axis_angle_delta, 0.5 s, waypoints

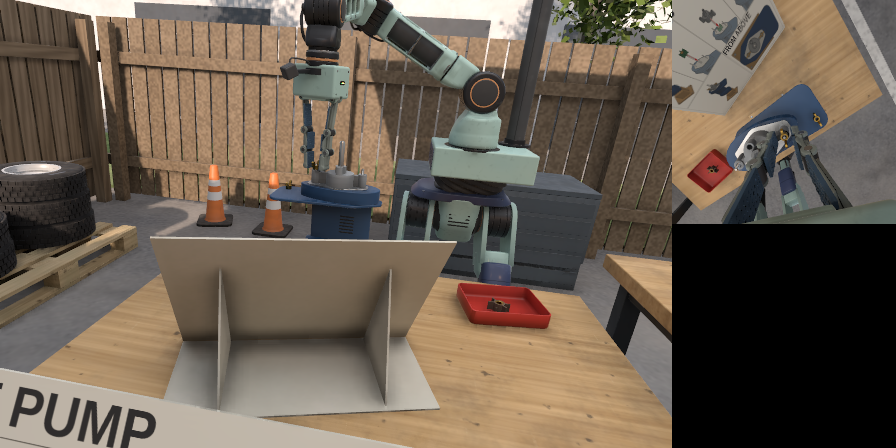R 418 -358 314, 0 0 -100, -34 -94 0, 25. Base. Camera 1276 -177 479, -93 -14 -33, -17 98 7

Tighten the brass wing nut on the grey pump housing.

position: 0.0 0.0 0.0; gripper: 0.0
base: 0.0 0.0 0.0
